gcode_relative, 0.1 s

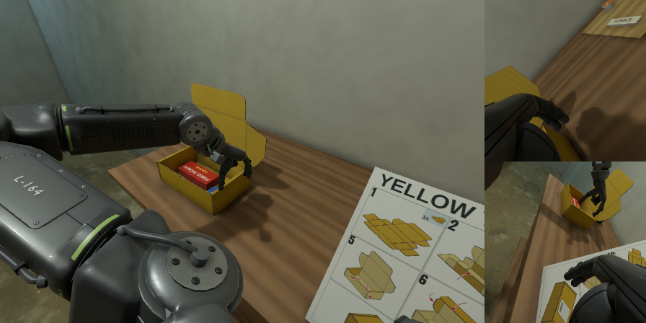R 293 73 962, 0 0 -100, -4 100 0, 81, tips 12 -11 103, 20 89 104, 6 90 105, -8 34 56, -18 33 50. L 232 523 936, -1 -1 -100, -94 -33 1, 72, tips 13 3 105, 20 -81 106, 5 -81 106, -9 -34 56, -18 -33 50. Base. Head 69 33. Camera 83 85 1295, 30 78 -55, 93 -36 0

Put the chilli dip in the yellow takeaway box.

T2 G91 G1 X14.0 Y-18.3 Z2.8 A-1.1 B-0.4 C-4.1 S71.2
